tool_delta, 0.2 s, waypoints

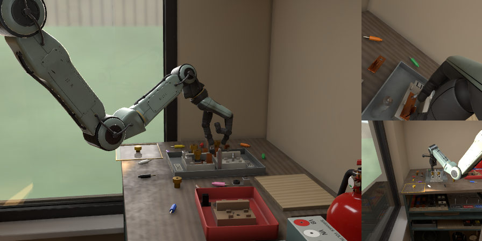R 130 413 1486, 0 100 -1, 99 0 13, 11, tips 20 34 149, 21 78 150, 8 52 84, -13 49 78. Base. Camera 500, 0 22 97, 100 0 0

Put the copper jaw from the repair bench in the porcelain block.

R501501484500500500501t500500500i500500500m500500503r500500500 B500500500
